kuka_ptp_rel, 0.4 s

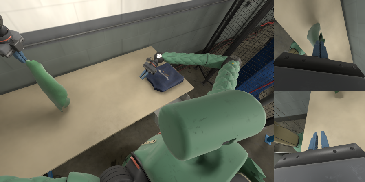R joints 81 73 -94 118 135 -54 -75, 611 -255 1057, -12 81 -58, 99 15 0, 12. L joints 119 58 -98 100 -78 97 -89, 771 374 1376, 15 1 -99, 74 -66 11, 2. Torso joints 758. Base. Camera 110 204 1828, 43 -37 -82, -54 -83 9

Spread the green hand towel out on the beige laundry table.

L: PTP_REL {A1 0.85, A2 -4.41, A3 1.46, A4 2.43, A5 1.91, A6 -0.33, A7 -2.69}
L: GRIP(0.0)
